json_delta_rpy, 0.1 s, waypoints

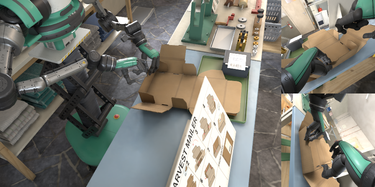R 451 -88 132, 55 3 -84, 52 77 37, 32, tips 16 15 108, 16 79 109, 6 44 74, -10 40 66, -21 39 60. L 441 28 63, 4 -35 -93, -99 10 -9, 0, tips 17 -39 123, 22 -52 125, 6 -50 123, -12 -48 120, -28 -49 109. Base. Camera 778 -721 784, -32 61 -73, 92 39 -9

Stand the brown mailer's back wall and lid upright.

{"right": {"position": {"x": 7.9, "y": -0.8, "z": -2.4}, "rotation": {"roll": 0.0, "pitch": 0.1, "yaw": 0.0}, "grip": 0.32, "thumb": {"thumb_x": 0.6, "thumb_y": 2.5, "thumb_z": -1.0}, "index": {"index_x": 0.5, "index_y": -2.5, "index_z": -1.0}, "middle": {"middle_x": 0.0, "middle_y": 0.0, "middle_z": 0.8}, "ring": {"ring_x": 0.1, "ring_y": 0.1, "ring_z": 0.0}, "little": {"little_x": -0.1, "little_y": 0.1, "little_z": 0.1}}, "left": {"position": {"x": 1.0, "y": 0.3, "z": -5.5}, "rotation": {"roll": 0.0, "pitch": 0.5, "yaw": 0.1}, "thumb": {"thumb_x": 3.1, "thumb_y": -31.7, "thumb_z": -16.9}, "index": {"index_x": -2.7, "index_y": 20.1, "index_z": -10.1}, "middle": {"middle_x": -0.7, "middle_y": 6.3, "middle_z": -3.2}, "ring": {"ring_x": 0.5, "ring_y": 3.2, "ring_z": -1.6}, "little": {"little_x": 0.2, "little_y": -0.9, "little_z": 0.0}}, "base": {"forward": 0.5, "left": 0.1, "turn_left": 0.0}}
